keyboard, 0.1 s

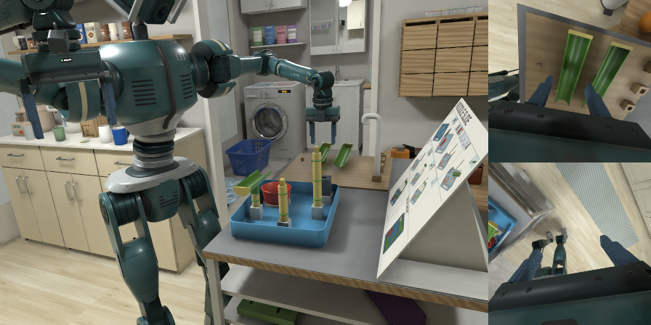R -297 105 609, 0 100 0, -77 0 -64, 110. L 254 336 1228, 0 100 1, 92 0 -40, 60. Base. Camera 423, -2 31 95, 100 8 0

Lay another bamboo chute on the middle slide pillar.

L> f8
